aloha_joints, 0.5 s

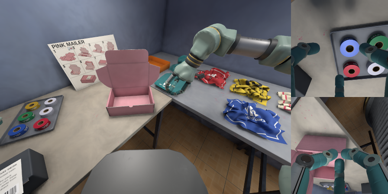R joints 115 43 -99 105 -89 87 57, 482 -130 996, 6 35 -93, -93 37 8, 8, tips 0 -12 147, 10 6 147, -11 6 147. L joints 143 90 -117 91 -157 157 -22, 322 611 969, 0 0 -100, 72 70 -1, 75, tips 0 46 147, 40 -23 146, -39 -23 147. Torso joints 250. Base. Camera 111 4 1292, 74 -2 -67, -2 -100 0
[2.491, 1.573, -2.034, 1.592, -2.744, 2.737, -0.391, 0.53, 0.000, 0.046, 0.147, 0.040, -0.023, 0.146, -0.039, -0.023, 0.147, 2.008, 0.757, -1.729, 1.830, -1.551, 1.525, 0.992, 0.06, 0.000, -0.012, 0.147, 0.010, 0.006, 0.147, -0.011, 0.006, 0.147, 0.250, 0.000, 0.000, 0.000]

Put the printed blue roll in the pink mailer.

[2.489, 1.575, -2.036, 1.583, -2.735, 2.723, -0.388, 0.53, 0.000, 0.046, 0.147, 0.040, -0.023, 0.147, -0.040, -0.023, 0.147, 2.008, 0.749, -1.729, 1.826, -1.552, 1.526, 0.995, 0.06, 0.000, -0.013, 0.147, 0.010, 0.006, 0.147, -0.011, 0.006, 0.147, 0.250, 0.002, 0.005, -0.012]
